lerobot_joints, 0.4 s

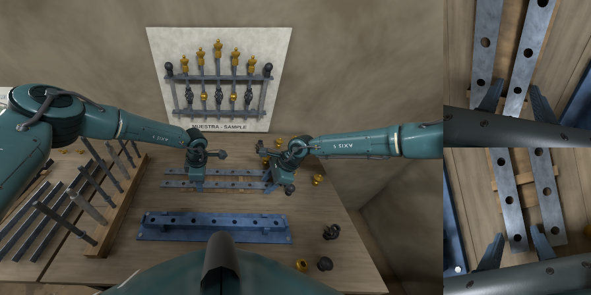R joints 90 38 -125 87 -70 41 -53, 483 -167 25, 1 33 -94, 100 -2 0, 46. L joints 92 13 -127 79 -80 54 -29, 491 77 26, 1 0 -100, -100 2 -1, 46. Torso joints 431. Base. Head 0 43. Camera 112 0 564, 73 0 -69, 0 -100 0
{"right_j1.pos": 89.8, "right_j2.pos": 38.0, "right_j3.pos": -125.2, "right_j4.pos": 87.3, "right_j5.pos": -69.7, "right_j6.pos": 41.0, "right_j7.pos": -52.6, "right_grip.pos": 41, "left_j1.pos": 92.1, "left_j2.pos": 13.4, "left_j3.pos": -127.1, "left_j4.pos": 79.1, "left_j5.pos": -79.8, "left_j6.pos": 54.2, "left_j7.pos": -29.2, "left_grip.pos": 42, "t1.pos": 431.2, "forward.pos": 0.0, "left.pos": 0.0, "turn_left.pos": 0.0, "pan.pos": -0.1, "tilt.pos": 43.3}

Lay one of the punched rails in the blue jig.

{"right_j1.pos": 89.8, "right_j2.pos": 38.0, "right_j3.pos": -125.2, "right_j4.pos": 87.3, "right_j5.pos": -69.7, "right_j6.pos": 41.0, "right_j7.pos": -52.6, "right_grip.pos": 0, "left_j1.pos": 92.1, "left_j2.pos": 13.5, "left_j3.pos": -127.1, "left_j4.pos": 79.1, "left_j5.pos": -79.8, "left_j6.pos": 54.2, "left_j7.pos": -29.2, "left_grip.pos": 0, "t1.pos": 431.2, "forward.pos": -0.2, "left.pos": 0.0, "turn_left.pos": 0.0, "pan.pos": -0.1, "tilt.pos": 43.2}
